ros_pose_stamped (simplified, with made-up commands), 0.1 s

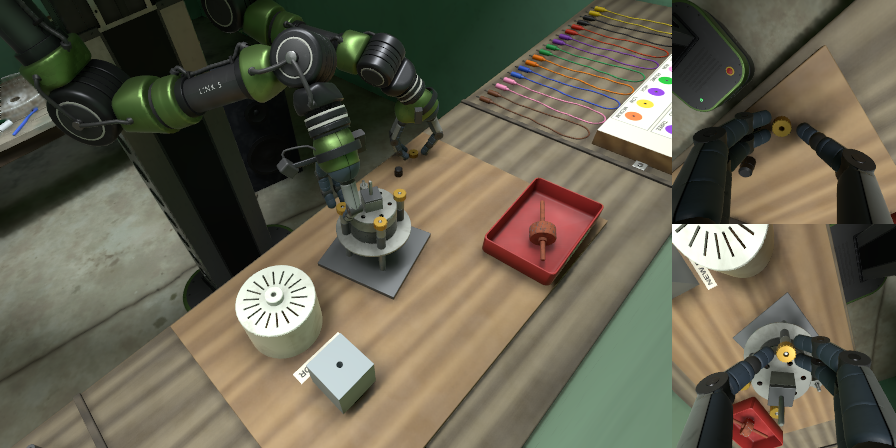R 471 37 162, -2 0 -100, -95 31 2, 21, tips 0 -20 146, 12 19 147, -12 19 147. L 375 345 29, 0 0 -100, 70 71 0, 28, tips 0 23 145, 12 -22 147, -12 -22 147. Base. Camera 841 -254 658, -53 39 -75, 69 72 -11
right_pose: {position: {x: 0.4714, y: 0.0369, z: 0.1619}, orientation: {x: 0.588, y: -0.809, z: -0.007, w: 0.009}}
right_gripper: {position: 0.0215}
right_thumb: {thumb_x: 0.0000, thumb_y: -0.0198, thumb_z: 0.1456}
right_index: {index_x: 0.0115, index_y: 0.0190, index_z: 0.1466}
right_middle: {middle_x: -0.0115, middle_y: 0.0185, middle_z: 0.1469}
left_pose: {position: {x: 0.3745, y: 0.3452, z: 0.0294}, orientation: {x: 0.378, y: 0.926, z: 0.000, w: 0.001}}
left_gripper: {position: 0.0275}
left_thumb: {thumb_x: 0.0000, thumb_y: 0.0226, thumb_z: 0.1455}
left_index: {index_x: 0.0115, index_y: -0.0222, index_z: 0.1467}
left_middle: {middle_x: -0.0115, middle_y: -0.0217, middle_z: 0.1470}
base: {forward: 0.0000, left: 0.0000, turn_left: 0.000}

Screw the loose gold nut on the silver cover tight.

right_pose: {position: {x: 0.4680, y: 0.0311, z: 0.1623}, orientation: {x: 0.588, y: -0.809, z: -0.001, w: 0.001}}
right_thumb: {thumb_x: 0.0000, thumb_y: -0.0200, thumb_z: 0.1455}
right_index: {index_x: 0.0115, index_y: 0.0184, index_z: 0.1466}
right_middle: {middle_x: -0.0115, middle_y: 0.0183, middle_z: 0.1469}
left_pose: {position: {x: 0.3746, y: 0.3453, z: 0.0295}, orientation: {x: 0.378, y: 0.926, z: 0.000, w: 0.001}}
left_gripper: {position: 0.0277}
left_thumb: {thumb_x: 0.0000, thumb_y: 0.0221, thumb_z: 0.1454}
left_index: {index_x: 0.0115, index_y: -0.0224, index_z: 0.1466}
left_middle: {middle_x: -0.0115, middle_y: -0.0216, middle_z: 0.1470}
base: {forward: 0.0002, left: 0.0000, turn_left: 0.000}
